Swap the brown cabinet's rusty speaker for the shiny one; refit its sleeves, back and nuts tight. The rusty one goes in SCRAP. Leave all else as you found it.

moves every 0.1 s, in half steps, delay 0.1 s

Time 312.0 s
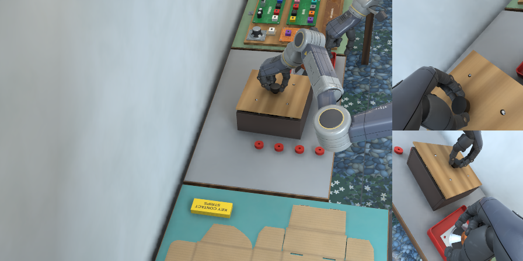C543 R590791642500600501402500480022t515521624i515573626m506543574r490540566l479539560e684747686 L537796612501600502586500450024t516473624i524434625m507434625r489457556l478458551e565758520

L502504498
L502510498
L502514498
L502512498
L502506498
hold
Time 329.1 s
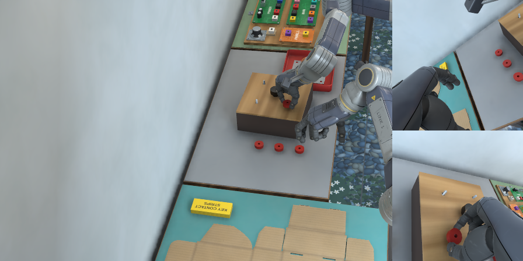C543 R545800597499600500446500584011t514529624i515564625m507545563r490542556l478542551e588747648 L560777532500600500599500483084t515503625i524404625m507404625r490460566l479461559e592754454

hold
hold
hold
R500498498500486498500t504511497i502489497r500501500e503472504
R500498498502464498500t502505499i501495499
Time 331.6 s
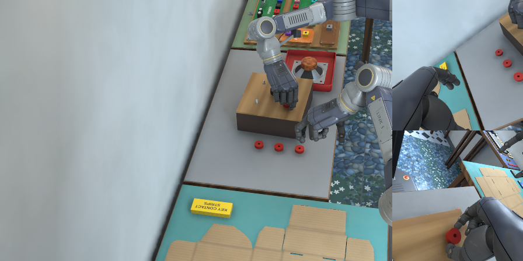C543 R544800597500600499548499412014t515526624i515568626m506543574r490540566l478539560e595756658 L560777532500600500599500483084t515503625i524404625m507404625r490460566l479461559e592754454

R502500502502534500500
R503500504500574500500i500496499e544514556
R503500504500598500500t502507498i501490497m500500498r500500498l501501498
R502500502500604500500t503513496i502485495m501500497r500500497e564506566
R502498502500602500500m500500497r500500497l501501497
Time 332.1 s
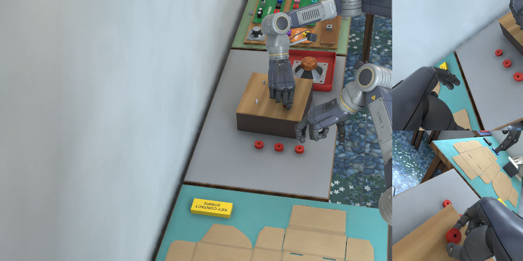C543 R545800597500600500495500400011t514528624i515565625m506543573r490540565l479539559e602758666 L560777532500600500599500483084t515503625i524404625m507404625r490460566l479461559e592754454

R502498502500594502500t502513497i502485496m500500497r500500497
R504498499498584502500m500500497r500500497l500500498
R504498499498580502500m500500497r500500497l500500498
R504498499500578500500m500500497r500500497l500500498
R504500499500578500500
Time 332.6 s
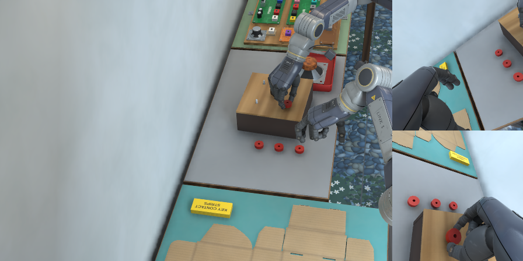C543 R545800597500600500422500437011t514528624i515565626m506543568r490540560l479540555e612754676 L560777532500600500599500483084t515503625i524404625m507404625r490460566l479461559e592754454

R504500499500582500500t503513496m500500497r500501497l500501498
R504498499500590500500
R502498498502596500500m500500497l500501498
R502498498502602500500e429500425
R502498498500608502500t503513497m500501498r500501499l500501499
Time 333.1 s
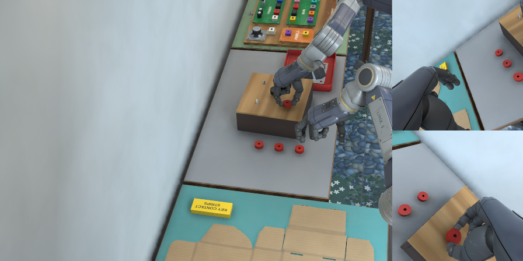C543 R545800597501600499401501517011t514528624i515564626m506543564r490541557l478541552e603752668 L560777532500600500599500483084t515503625i524404625m507404625r490460566l479461559e592754454

R502498498502610502500e434498406
R502498498502600500500e443462413
R502498498502578500500m500501500r500501499e460450433
R502498498502548500500t502509498i501491498e476456455
R500498498500506500500t500501500i500499500m500499500r500499500e492454485
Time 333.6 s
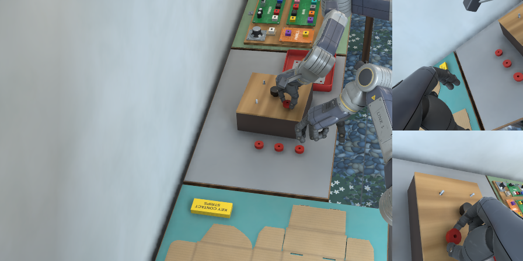C543 R545800597500600500449500586011t514528624i515564626m506545563r490542556l478542551e588747647 L560777532500600500599500483084t515503625i524404625m507404625r490460566l479461559e592754454

R500496498500464500500t500499500i500501500m500499500r500499501e509462521
R500498500500424500500t500497500i500502500
R502500502500400500500t501496500i501503500
R504498501500392500500t500495500i500506500m500500502r500500501l500499501
R504498501500394500500t501497500i500504499m500499506r500500503l500500503e566496584
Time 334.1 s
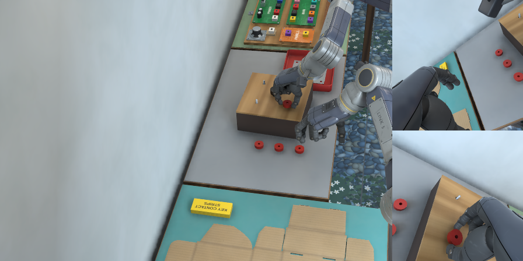C543 R545800597500600500410500545017t514524624i515568626m506544563r490542557l478542551e592739656 L560777532500600500599500483084t515503625i524404625m507404625r490460566l479461559e593754454

R502498502500402502500m500500507r500499503l500499504
R502498502500408500500m500500506r500499507l501497504e559500558
R502496502500416500500m500500505l501498504
R500498502498426500500m500500504l501499503
R500498500498430500500r500500502
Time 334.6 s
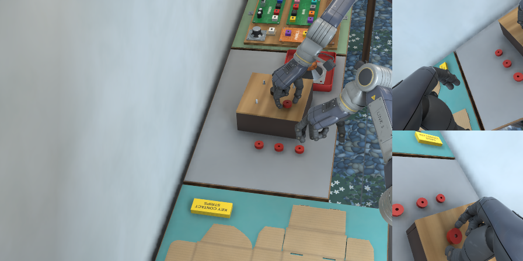C543 R545800597500600501409501459020t515522624i515572625m506543572r490540564l479539557e608738674 L560777532500600500599500483084t515503625i524404625m507404625r490460566l479461559e592754454

R500498500498432502500l500500502
R500498502498430502500
R502498502500428500500e490560489
R502498500502420500500e475586469
R502500498502410500500e461578451
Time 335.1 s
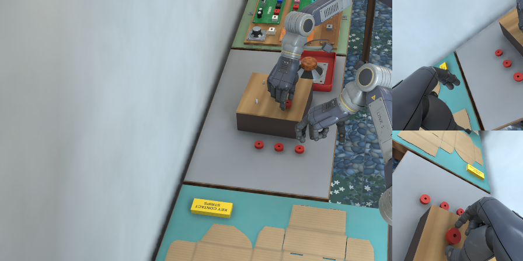C543 R545800597500600500454500411020t515522624i515572625m506543574r490540566l478539560e611749676 L560777532500600500599500483084t515503625i524404625m507404625r490460566l479461559e592754454

R502502500500402500500
R502500500500394502500
R504498499500404502500t501504500i500496500e436480430
R502498500500426500500
R502498502502462500500t500504500i500496500
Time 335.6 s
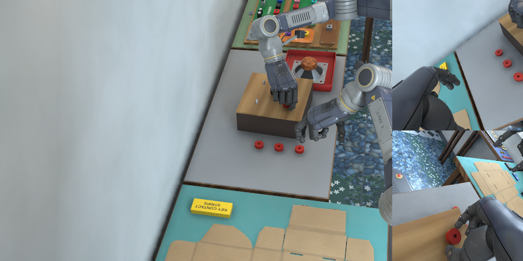C543 R545800597500600499542499409017t515524624i515570625m506543574r490540566l478539560e597757660 L560777532500600500599500483084t515503625i524404625m507404625r490460566l479461559e592754454

R502498502502504502500t500504500i500496500
R503500504502544502500i500496500e527508537
R503500504500582500500t500501500i500496500
R502500502500602500500t501504499i500496499l500500499e564516570
R502500502498606500500t502510497i501491497m500500497r500500497l501500497
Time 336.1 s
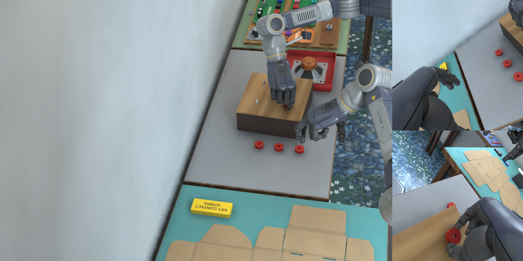C543 R544800597500600501509501400013t514527624i515567626m507543574r490540566l478539560e599758663 L560777532500600500599500483084t515503625i524404625m507404625r490460566l479461559e592754454

R502498502498600502500t503514496i502487496e554492551
R502498500498590502500m500500497r500500497l501501497
R504498499500582500500i502487496m500500497r500500497l501500498
R504498497500580500500m500500497l500500498
R504498497500580502500t503512497m500500497r500500497l500500498
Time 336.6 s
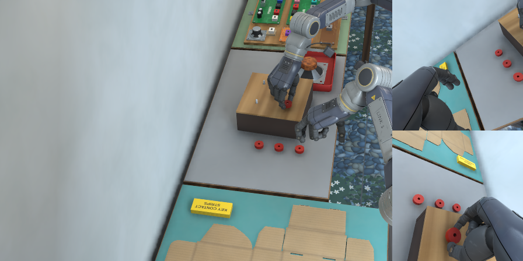C543 R544800597501600501429501429011t514529624i516566625m507544569r491540561l479539555e612755676 L560777532500600500599500483084t515503625i524404625m507404625r490460566l479461559e592754454

R504498497500582502500
R504498497500588500500m500500497r499501497l500501498
R502498498500592500500
R501498496500598502500m500500497l500501498
R501498496500604502500e428502417
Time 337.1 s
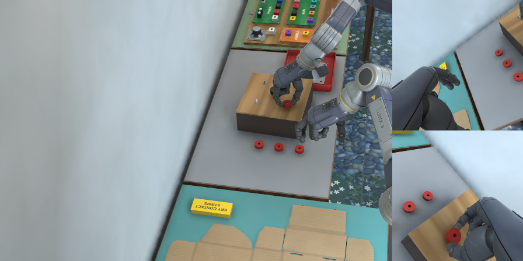C543 R545801597501600500400501505011t514528624i516565625m507544565r490541558l479541553e605752670 L560777532500600500599500483084t515503625i524404625m507404625r490460566l479461559e592754454

R499498496500608502500t504513497i501488497m500501498r500501499l500501499
R501498496502608500500e437482408
R502498498502594500500e448452418
R500496498502570502500t505513497r500501499e465452438
R500496498500542502500
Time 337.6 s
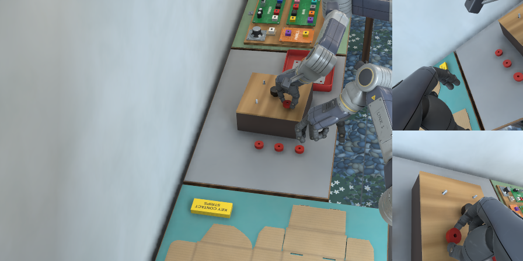C543 R545801597500600500445500584012t513528624i515566625m507545563r490542557l478542551e588749649 L560777532500600500599500483084t515503625i524404625m507404625r490460566l479461559e592754455

R500498498500516500500e494492485
hold
hold
R502498500
hold
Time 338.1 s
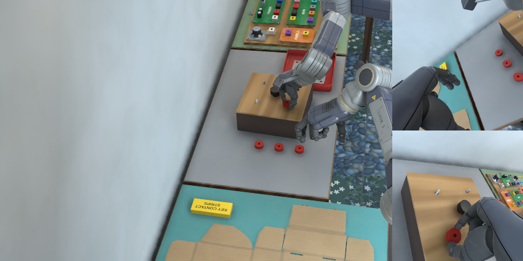C543 R545800597500600500456500590011t514529624i515566625m507545563r490542556l478542551e586746644 L560777532500600500599500483084t515503625i524404625m507404625r490460566l479461559e592754454

hold
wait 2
R498498498500484500500t502506499i501493499e501472506
R496498499500464500500t499500500i500499500e507460521
R496498499500434502500t500499500i500501500
R500500500500406500500t500498500i500503500
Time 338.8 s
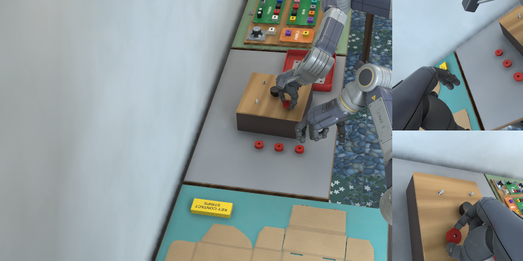C543 R545800597500600500445500583013t514528624i515566626m507545563r490542556l478542551e587741647 L560777532500600500599500483084t515503625i524404625m507404625r490460566l479461559e592754454

R502500502500394500500t501497500i500504500
R503498504500392500500t500497500
R505496503500396500500e567496577
R502498502498402500500e563492564
R502498500498412500500t500499500i500501500m500499505r500498503l500500502
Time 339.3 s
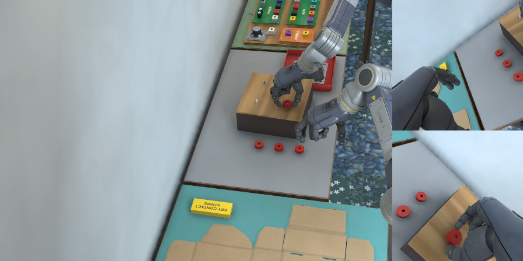C543 R545801597501600501400501502018t514524624i515570625m507545563r490542556l478542551e602739668 L560777532500600500599500483084t515503625i524404625m507404625r490460566l479461559e593754454

R500498500498424502500m500499506r500498506l501498505
R500498502498430500500m500500506r500500505l500499503
R500498502500432500500t501499500m500500506r500500503l501498505
R500498500498430502500m500500505r500500502e505530503
R502498500498430502500r500500502e495554493
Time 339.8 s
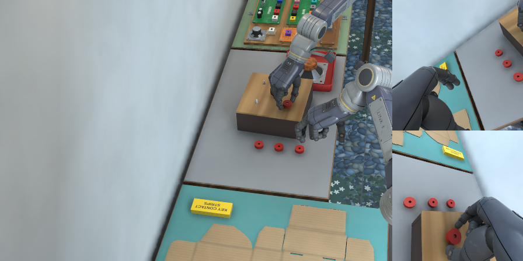C543 R544800597500600501425501434019t514523624i515571625m507544570r490541562l478540556e611741676 L560777532500600500599500483084t515503625i524404625m507404625r490460566l479461559e592754454

R502498500500424502500m499500502r500500502l500500502e482590474
R502500500502410500500r500500502e463588453
R502502502502400500500r500500502
R502500500500396500500
R502498498500402500500t500505500i500495500e433482427
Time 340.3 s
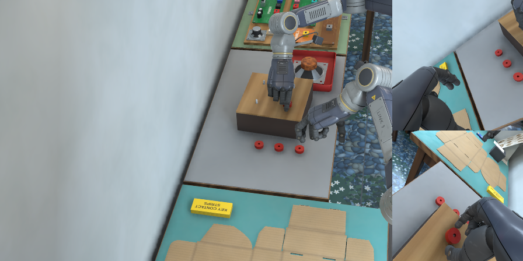C543 R544800597500600500495500400020t515522624i515571625m506543574r490541565l479539560e604758668 L560777532500600500599500483084t515503625i524404625m507404625r490460566l479461559e592754454

R504498499500420502500
R504498501502452502500i500494500
R502498502502496500500t500504500i500495500
R502500502500538500500t500503499i500496499e520504529
R503500504500576502500t500506498i501494498m500500497r500500497l500500498
